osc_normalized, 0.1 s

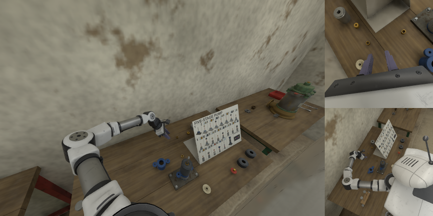R 677 -298 97, -25 -51 -82, -91 42 1, 34. Base. Camera 248 -38 735, 71 -35 -61, -44 -90 0

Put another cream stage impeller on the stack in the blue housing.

[0.116, -0.044, -0.056, 0.004, -0.003, 0.023, 0.38, 0.000, 0.000, 0.000]
